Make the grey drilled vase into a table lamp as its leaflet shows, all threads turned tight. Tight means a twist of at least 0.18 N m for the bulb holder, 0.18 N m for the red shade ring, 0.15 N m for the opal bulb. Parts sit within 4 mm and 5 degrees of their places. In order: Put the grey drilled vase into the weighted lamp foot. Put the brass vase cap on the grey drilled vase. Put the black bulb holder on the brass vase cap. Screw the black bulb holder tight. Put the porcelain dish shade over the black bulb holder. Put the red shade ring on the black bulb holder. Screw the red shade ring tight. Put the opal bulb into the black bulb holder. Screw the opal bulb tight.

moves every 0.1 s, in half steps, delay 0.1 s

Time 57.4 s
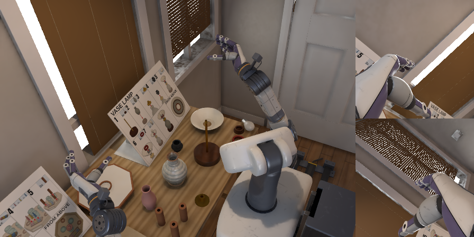C543 R522656517408484535538481591096t515488623i521606624m504606625r487607622l472604602e591744482 L414682409508496600597522493096t515512623i521394624m504394625r487393622l472396602e430741295

hold
R500496500 L500498500
R500490500e500490500 L500490500e500490500
R500478500e500478500 L500478500e500478500
R500466500e499466498 L500464500e500464500
R500456500e500456500 L500454500e500456500
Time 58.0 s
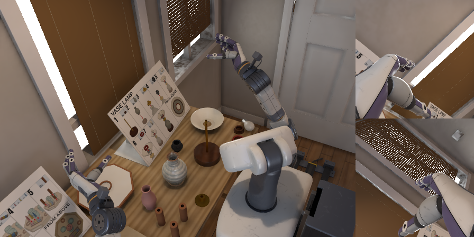C543 R522652517408484535538481591096t515488623i521606624m504606625r487607622l472604602e591741483 L414678409508496600597522493096t515512623i521394624m504394625r487393622l472396602e430737295

R500446500e501446504 L500446500e498448501
R500442500e502440507 L500442500e495446503
R500446500e501444504 L500446500e498450501
R500452500e500452500 L500452500e500452500
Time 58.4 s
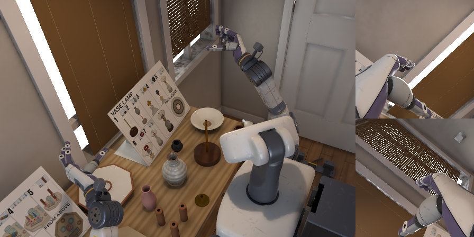C543 R522642517408484535538481591096t515488623i521606624m504606625r487607622l472604602e591730483 L414668409508496600597522493096t515512623i521394624m504394625r487393622l472396602e430727296

R500454500e501454498 L500454500e502454499
R500452500e500452500 L500452500e501452498
R501450498e499450502 L500450500e500452500
R500452500e500452500 L500452500e500452500
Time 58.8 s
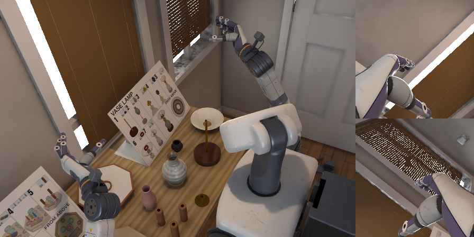C543 R522633517408484535538481591096t515488623i521606624m504606625r487607622l472604602e591721483 L414659409508496600597522493096t515512623i521394624m504394625r487393622l472396602e430718296

R500452500e500452500 L500452500e500452500
R500454500e501456498 L500456500e501454498
R500452500e500454500 L500454500e500454500
R500452500e500452500 L500454500e500454500
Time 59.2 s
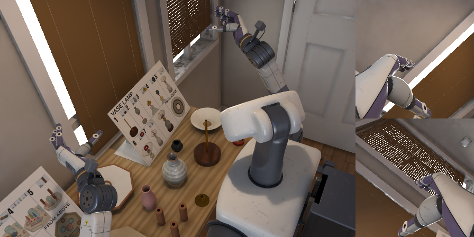C543 R522624517408484535538481591096t515488623i521606624m504606625r487607622l472604602e591712483 L414650409508496600597522493096t515512623i521394624m504394625r487393622l472396602e430709295

R500452500e500452500 L500450500e500452500
R500454500e501454498 L500452500e500452500
R500452500e500454500 L500452500e500452500
R500452500e500452500 L500452500e500452500
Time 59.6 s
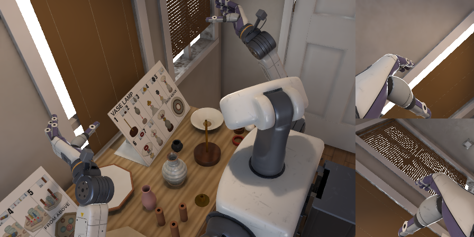C543 R522616517408484535538481591096t515488623i521606624m504606625r487607622l472604602e591703483 L414642409508496600597522493096t515512623i521394624m504394625r487393622l472396602e430700296

R500450500e500452500 L500452500e500452500
R500452500e500452500 L500452500e501452498
R500454500e499456498 L500454500e501454498
R500462500e497462495 L500460500e503456497
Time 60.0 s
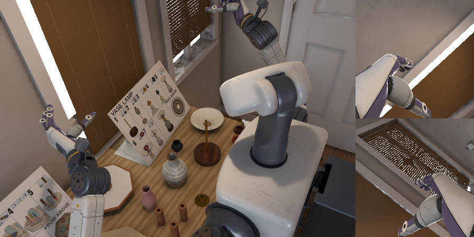C543 R522606517408484535538481591096t515488623i521606624m504606625r487607622l472604602e591694483 L414632409508496600597522493096t515512623i521394624m504394625r487393622l472396602e430691296

R500472500e498474493 L500472500e506466495
R500484500e499484496 L500484500e503480497
hold
L500498500
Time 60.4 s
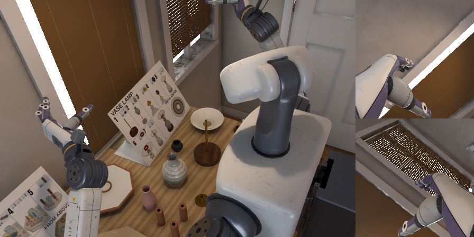C543 R522602517408484535538481591096t515488623i521606624m504606625r487607622l472604602e591691482 L414628409508496600597522493096t515512623i521394624m504394625r487393622l472396602e430687295

hold
R500498500
hold
B500500499
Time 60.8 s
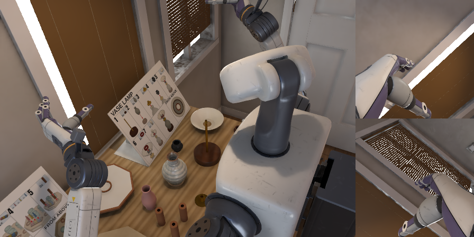C543 R522602517408484535538481591096t515488623i521606624m504606625r487607622l472604602e591690482 L414628409508496600597522493096t515512623i521394624m504394625r487393622l472396602e430687295

B500497491
B500491476
B500485458
B501480443
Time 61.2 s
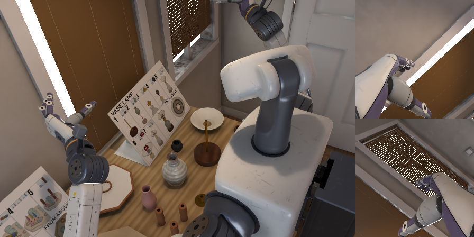C543 R536602521411484542545480587096t515488623i521606624m504606625r487607622l472604602e600690482 L420628423516495599597522486096t515512623i521394624m504394625r487393622l472396602e428687305

B502476433
B502475429
B503476430
B505479437
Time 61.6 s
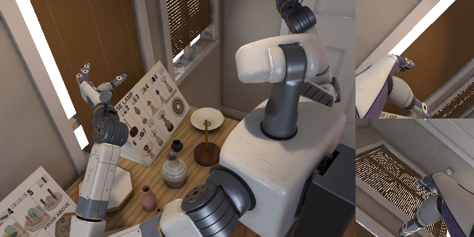C543 R571602530420484557559481578096t515488623i521606624m504606625r487607622l472604602e629690478 L439628453533496594592522469096t515512623i521394624m504394625r487393622l472396602e425687338

B505483450
B503488465
B502495483
hold
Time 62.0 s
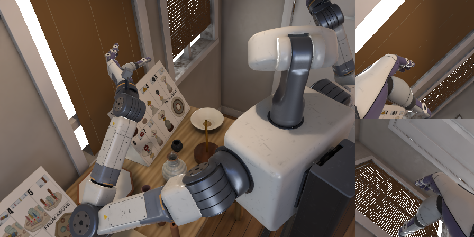C543 R592602532426484566568481571096t515488623i521606624m504606625r487607622l472604602e643690474 L452628470543496590589522459096t515512623i521394624m504394625r487393622l472396602e426687357

hold
hold
hold
hold
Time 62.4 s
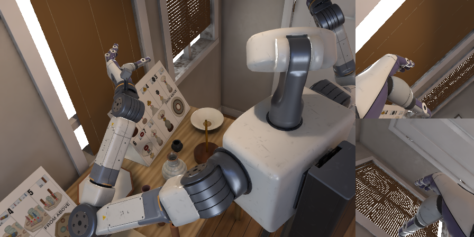C543 R590602531426484566567481571096t515488623i521606624m504606625r487607622l472604602e643690474 L451628469543496590589522459096t515512623i521394624m504394625r487393622l472396602e426687356

hold
hold
hold
E506501
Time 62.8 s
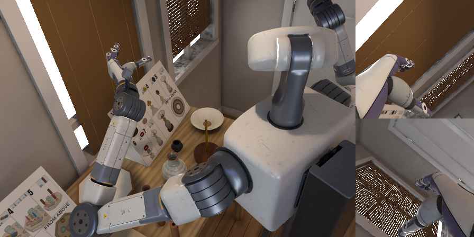C543 R590602531426484566567481571096t515488623i521606624m504606625r487607622l472604602e643690474 L451628469543496590589522459096t515512623i521394624m504394625r487393622l472396602e426687356

E527506
E558512
E588519
E602522
